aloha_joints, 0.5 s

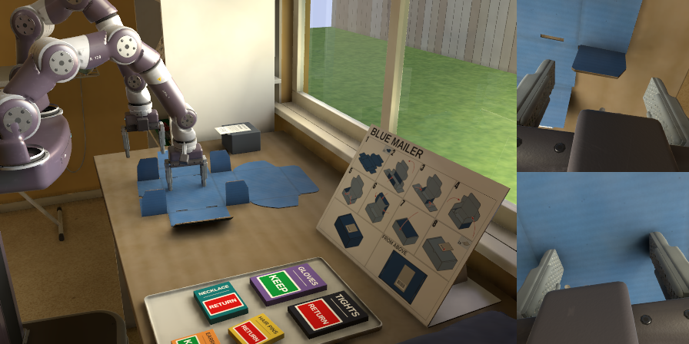R joints -24 46 25 78 14 28 -80, 464 16 16, 0 13 -99, 100 3 0, 92. L joints -16 10 39 109 0 22 -73, 353 103 102, 1 0 -100, -100 -2 -1, 94. Torso joints 664. Base. Camera 321 -1429 667, 23 89 -39, 97 -25 -1
[-0.283, 0.168, 0.687, 1.897, 0.003, 0.381, -1.273, 1.00, -0.412, 0.807, 0.443, 1.365, 0.251, 0.492, -1.405, 0.97, 0.664, 0.000, 0.000, 0.000]

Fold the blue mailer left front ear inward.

[-0.269, 0.300, 0.754, 1.823, 0.007, 0.256, -1.290, 1.00, -0.410, 0.827, 0.451, 1.352, 0.278, 0.477, -1.428, 0.98, 0.663, 0.000, 0.000, 0.000]
